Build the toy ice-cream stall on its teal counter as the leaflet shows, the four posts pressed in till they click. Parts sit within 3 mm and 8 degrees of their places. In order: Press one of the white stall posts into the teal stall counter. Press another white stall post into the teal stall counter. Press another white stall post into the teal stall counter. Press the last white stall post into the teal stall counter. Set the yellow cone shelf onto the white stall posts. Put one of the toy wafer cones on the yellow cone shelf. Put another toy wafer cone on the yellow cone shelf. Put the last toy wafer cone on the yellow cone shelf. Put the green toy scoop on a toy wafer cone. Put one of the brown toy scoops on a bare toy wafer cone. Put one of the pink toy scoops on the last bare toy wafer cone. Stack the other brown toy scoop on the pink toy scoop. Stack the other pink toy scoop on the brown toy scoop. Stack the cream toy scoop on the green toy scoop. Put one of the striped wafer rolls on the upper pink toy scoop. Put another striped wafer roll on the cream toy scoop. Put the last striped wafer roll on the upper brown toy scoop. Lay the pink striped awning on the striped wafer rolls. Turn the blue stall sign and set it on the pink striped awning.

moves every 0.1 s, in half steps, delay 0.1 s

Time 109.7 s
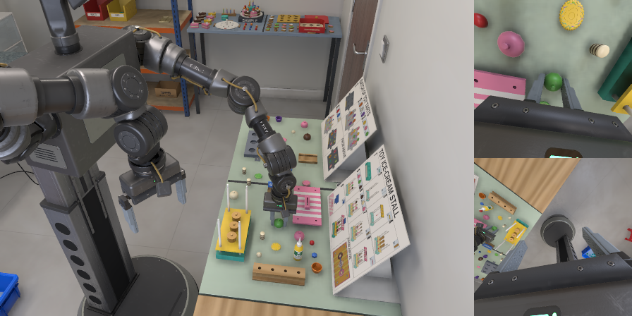C539 R458650389500600500427500432110e413558351 L534756476500600500401500515033e503647513

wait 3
L500498500
L500482500
L498460500
L490432497
L475414491e526428533
L458402483e525422529
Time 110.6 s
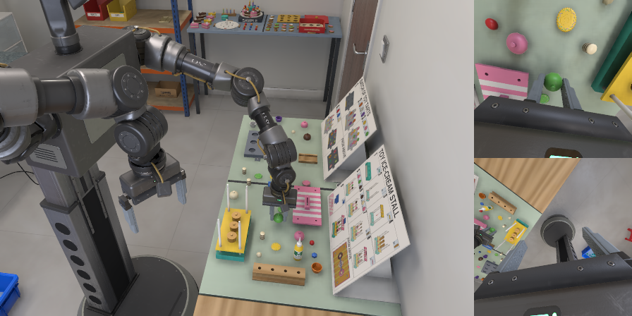C539 R458650389500600500427500432110e413558351 L532746475500600500401500515033e506641517

L444404479e517426524
L435414474e511438513
L425428471
L415458468
L406484463
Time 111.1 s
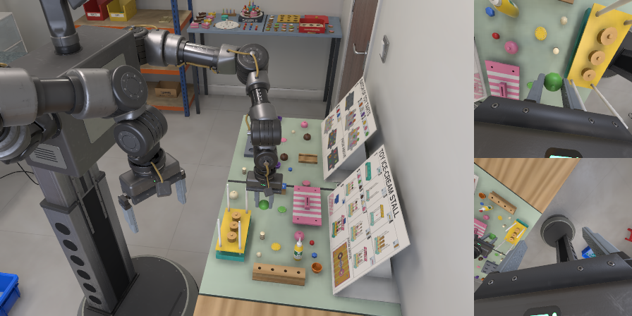C539 R458650389500600500427500432110e413558351 L518726470501600500401501515033e510625521

L402510462
L406520463
L425528471500498500500
L452530482
L477524491
